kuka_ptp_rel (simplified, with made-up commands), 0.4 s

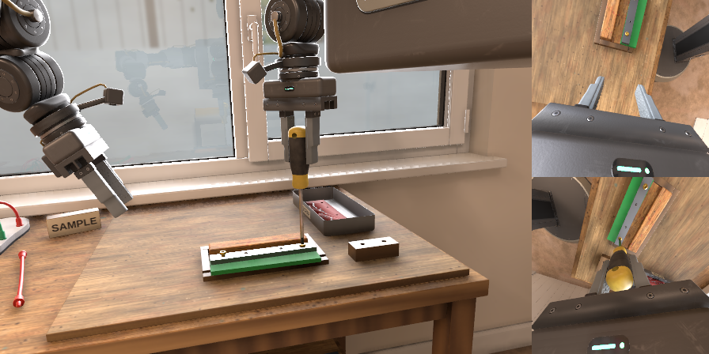R joints 102 6 -110 108 -69 6 83, 450 -52 937, 0 0 -100, 96 29 0, 33. L joints 86 36 -103 79 -63 26 26, 553 216 890, -17 -45 -88, -94 35 0, 56. Torso joints 751. Camera -41 326 1048, 82 -52 -23, -54 -84 -5

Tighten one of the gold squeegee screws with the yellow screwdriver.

R: PTP_REL {A1 -1.59, A2 0.45, A3 1.55, A4 -0.41, A5 -1.78, A6 -0.67, A7 15.52}
R: GRIP(1.1)
L: PTP_REL {A1 -0.01, A2 -0.12, A3 -0.06, A4 -0.24, A5 -0.02, A6 0.10, A7 -0.09}
